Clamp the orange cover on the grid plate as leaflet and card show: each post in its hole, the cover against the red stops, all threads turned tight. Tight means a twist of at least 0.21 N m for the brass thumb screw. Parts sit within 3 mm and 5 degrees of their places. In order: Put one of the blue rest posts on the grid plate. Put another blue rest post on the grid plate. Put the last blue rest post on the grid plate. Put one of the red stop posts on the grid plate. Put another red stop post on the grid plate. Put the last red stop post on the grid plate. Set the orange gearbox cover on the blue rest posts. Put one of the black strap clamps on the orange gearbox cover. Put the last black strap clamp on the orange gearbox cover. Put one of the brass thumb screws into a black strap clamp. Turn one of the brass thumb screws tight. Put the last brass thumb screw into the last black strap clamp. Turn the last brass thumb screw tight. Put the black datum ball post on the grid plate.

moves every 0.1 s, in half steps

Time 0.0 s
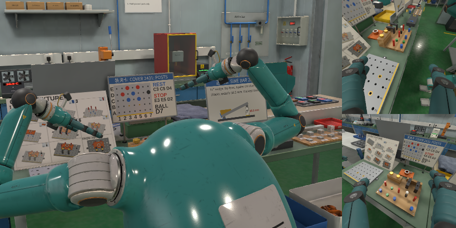C513 R520547601430541558559489580126t500425646i512574647m488574647e604582578 L425579557561555557568501426126t500575645i512426647m488426647e381604476

Lt500499500i500501500m500501500
R505496504 Lt500491500i500509500m500509500
R513488510 Lt500488500i500512500m500512500
R526474521 L500498500t500489500i500511500m500511500
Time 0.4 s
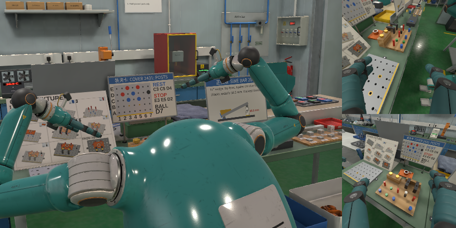C513 R522545603430541558559490580126t500425646i512574647m488574647e604582578 L425579557561555557568501426112t500565646i512436647m488436647e381604476

R541458531 Lt500492500i500511500m500511500
R552450537 Lt500493500i500511500m500511500
R553448540 Lt500494500i500511500m500511500
R543456534 L500498500t500494500i500511500m500511500
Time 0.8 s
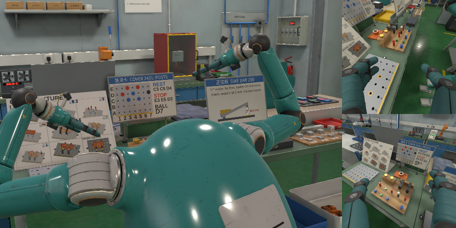C513 R533535611429541557559490580126t500425646i512574647m488574647e604579578 L425579557561555557568501426090t500557646i512449647m488449647e381604476

R530470522 Lt500494500i500511500m500511500
R515484512 Lt500493500i500511500m500511500
Lt500492500i500511500m500511500
R502500501 Lt500491500i500512500m500512500
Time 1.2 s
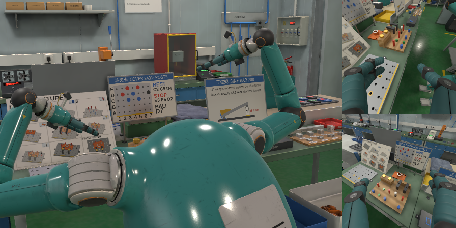C513 R535532613430542558559490580126t500425646i512574647m488574647e604576578 L425579557561555557568501426069t500548646i512462647m488462647e381604476

Lt500491500i500512500m500512500
Lt500491500i500511500m500511500
Lt500490500i500506500m500506500
Lt500489500i500504500m500504500
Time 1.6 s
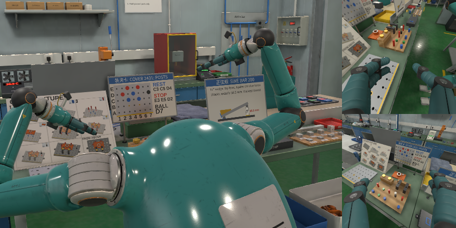C513 R536532613430541558560490580126t500425646i512574647m488574647e604577578 L425579557561555557568501426046t500537646i512473647m488473647e381604476

Lt500488500 B500499500
Lt500495499i500506499m500506499 B501496501
Li500501500m500501500 B503491502
Lt500497500 B504487503
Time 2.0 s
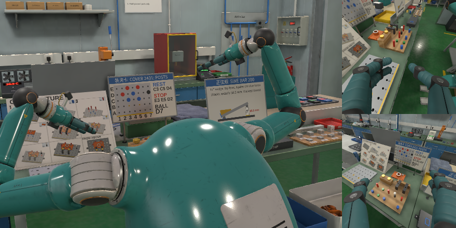C513 R536532615430541558559489580126t500425646i512574647m488574647e605577579 L426579558561555557568501427036t500529645i512476647m488476647e382604478

R500502504 Lt500497500 B504483503
Li500499500m500499500 B505480504
B507477505
B508474505
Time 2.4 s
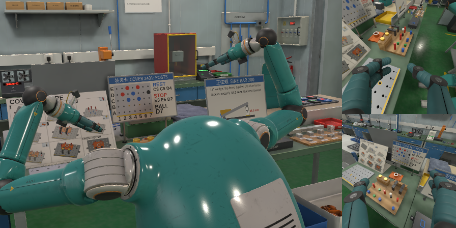C513 R540532623429541557558489581126t500425646i512574647m488574647e609577588 L430579565560555558569501428034t500527646i512475647m488475647e387604483

B508471506
B509468507
B509466507
B510465507
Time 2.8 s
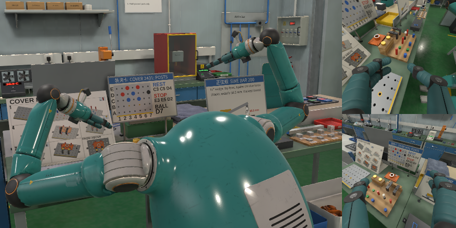C513 R546532636428542555557490582126t500425646i512574647m488574647e615577601 L437579575559555559570501429034t500527646i512475647m488475647e395604492

B510464507
B510463508
B511462508
B511462508
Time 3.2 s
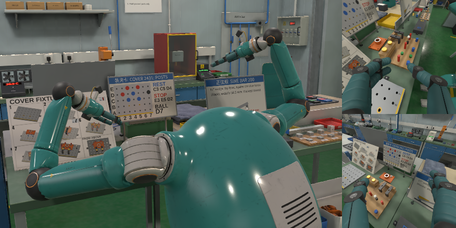C513 R552532650426541554555489583126t500425646i512574647m488574647e622577617 L445579587557555561572501431034t500527646i512475647m488475647e405604503

B511462507
B510463507
B510465507
B509467507
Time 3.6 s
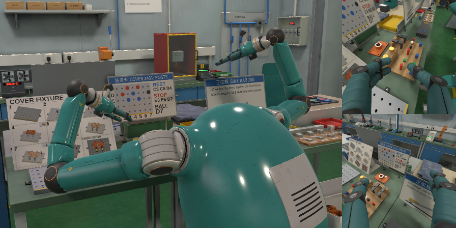C513 R558532664425541552553490584126t500425646i512574647m488574647e629577633 L453579599556555562573501432034t500527646i512475647m488475647e414604514

B509469507
B508471506
B507473506
B506477505
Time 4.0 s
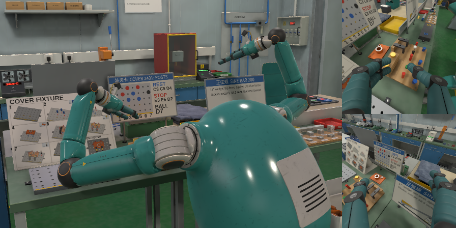C513 R562532675424542550551490585126t500425646i512574647m488574647e634577645 L458579608555555563575501434034t500527646i512475647m488475647e421604522

B506480504
B505484503
B503488503
B502492502
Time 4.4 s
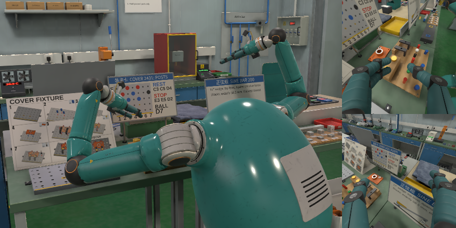C513 R564532681424542550550490586126t500425646i512574647m488574647e636577653 L461579613554555563575501434034t500527646i512475647m488475647e425604528

B501495501
hold
hold
hold
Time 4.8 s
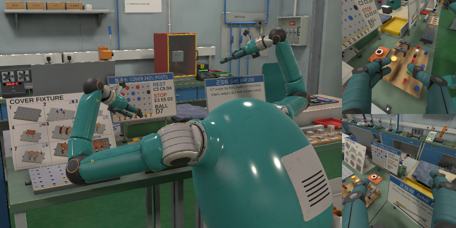C513 R565532682424541550550490586126t500425646i512574647m488574647e637577654 L461579613554555563575501434034t500527646i512475647m488475647e426604528

hold
L504500501
L512500503496500500500
L522498504492502499500e496482509
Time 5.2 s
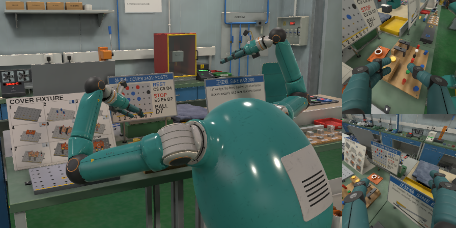C513 R565532682424541550550490586126t500425646i512574647m488574647e637577654 L463579613554557562575500434034t500527646i512475647m488475647e426603529

L531498508489502500500e495474513
L539500509485502500500e495466517
L546502507480502501500e496458522
L552506505476500501500e495452524
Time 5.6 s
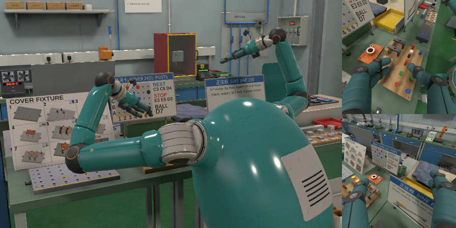C513 R565532682424541550550490586126t500425646i512574647m488574647e637576654 L472579615555564553574492434034t500527646i512475647m488475647e425596533

L557510503473496502500e496444526
L558512501470494505500e497436525
L553516497467492507500e499428523
L546520492465486508500e504426523
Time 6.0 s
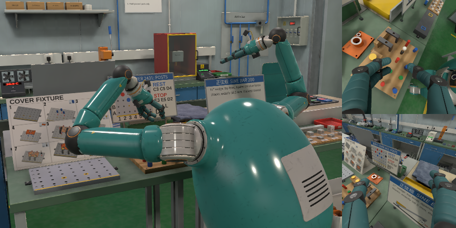C513 R565532682424542550550490586126t500425646i512574647m488574647e637577654 L484583615549578539579480441034t500527646i512475647m488475647e424582538

L539524487464482510500e505426519
L529526486463476511500e508420514
L519530484463472513500e511418511
L510526480466468517500e514418508
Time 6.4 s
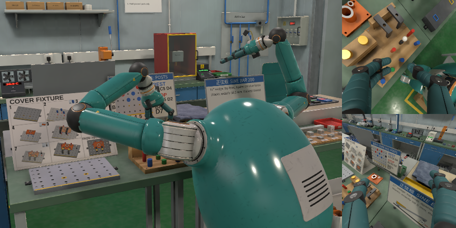C513 R565532682424541550550489586126t500425646i512574647m488574647e637576654 L489589611535591524590475464034t500527646i512475647m488475647e426565541

Re499500502 L498526478467464517500e515422500
L488522476472460517500e517422494
L482520476475460516500e518430492
L475516475476458517500e517438489
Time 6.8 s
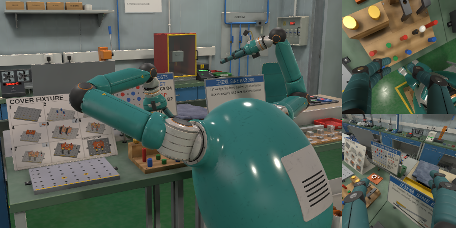C513 R565532682424541550550490586126t500425646i512574647m488574647e637577654 L486594605518598512598483497034t500527646i512475647m488475647e430549540

L473512475481458516500e520440488
L473508476484462513500e520444486
L474504479487464512500e517454485
L473502481489468511500e516462487
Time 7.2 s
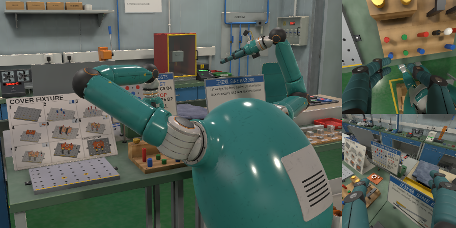C513 R565532682424542550550490586126t500425646i512574647m488574647e637577654 L480596600505600504596494527034t500527646i512475647m488475647e433537537

L476500484492474510500e513468488
L482500486494478509500e511474489
L488500491496484505500e507482492
L493500495497492503500e504490495
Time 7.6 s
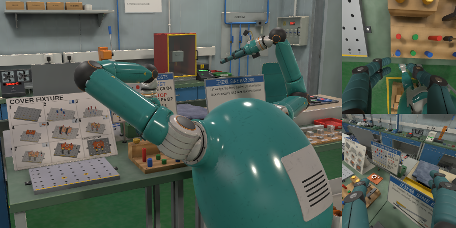C513 R565532682424541550550490586126t500425646i512574647m488574647e637577654 L476596598500600500591500541034t500527646i512475647m488475647e436532535

hold
L500500500500500500500
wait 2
L500516500
L500536500
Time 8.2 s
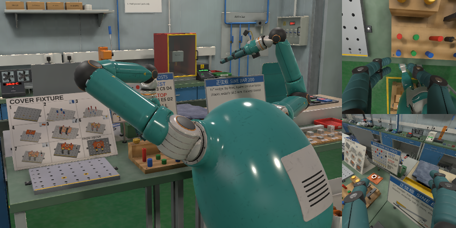C513 R565532682424541550550490586126t500425646i512574647m488574647e637577654 L476597597500600500591500542034t500527646i512475647m488475647e436532535

L500564500
L498582499
L501570498
L501544498e498512510
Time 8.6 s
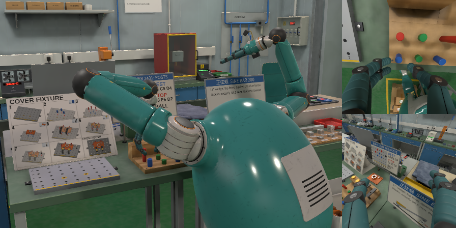C513 R565532682424542550550490586126t500425646i512574647m488574647e637577654 L476612597500600499591500542034t500527646i512475647m488475647e433538538

L500522500
L500508500
L500504500
hold
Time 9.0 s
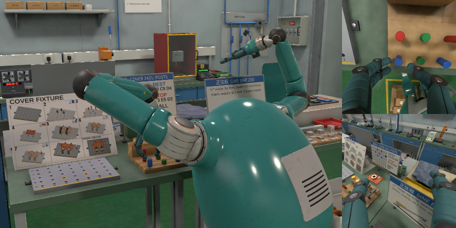C513 R565532682424541550550490586126t500425646i512574647m488574647e637577654 L476615597500600500591500542034t500527646i512475647m488475647e433538539

hold
hold
hold
L499510502t500498500i500502500m500502500
L497522503t500494499i500505499m500505499
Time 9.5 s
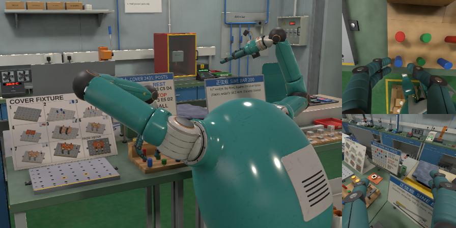C513 R565532682424541550550490586126t500425646i512574647m488574647e637577654 L476617598500600500591500542032t500526645i512476647m488476647e433539539

L497530501t500498500i500502500m500502500
L500528500t500494499i500505499m500505499
L502516501t500500501i500500501m500500501
Lt500501500i500499500m500499500
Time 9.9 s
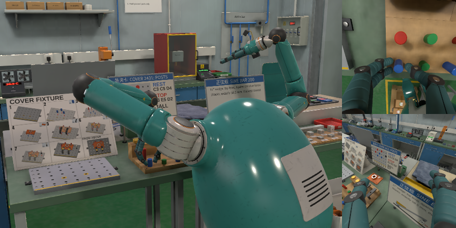C513 R565532682424542550550490586126t500425646i512574647m488574647e637577654 L476621598500600500591500542025t500522645i512479647m488479647e433542541

L500500500
Lt500496500i500505500m500505500
Li500505500m500505500
Li500505500m500505500
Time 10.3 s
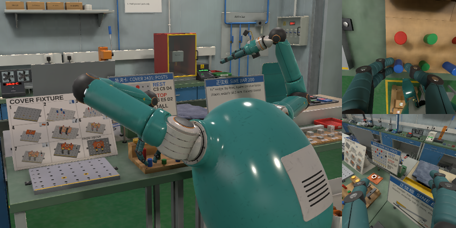C513 R565532682424541550550490586126t500425646i512574647m488574647e637577654 L475621598500600500591500542020t500519645i512482647m488482647e433542541

Lt500495500i500505500m500505500
Lt500499500i500501500m500501500
Lt500496499i500503499m500503499
Lt500491497i500507498m500507498
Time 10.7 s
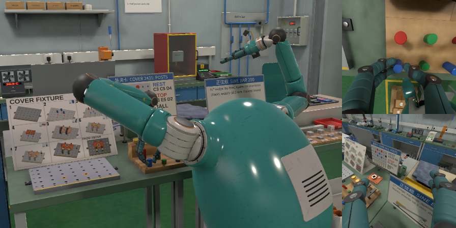C513 R565532682424541550550490586126t500425646i512574647m488574647e637577654 L475621598500600500591500542014t500516645i512485646m488485646e433542540

Lt500488495i500509497m500510497
L500498500t500491497i500507498m500507498
L500484500i500507498m500508498
L498468499m500508497
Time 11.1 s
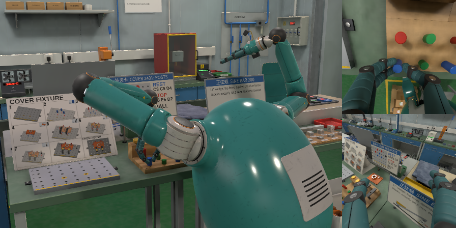C513 R565532682424541550550490586126t500425646i512574647m488574647e637577654 L475619598500600500591500542010t500514645i512487646m488486646e433541540

L486462497t500491497
L470464495
L440476489
L411490485e479504443
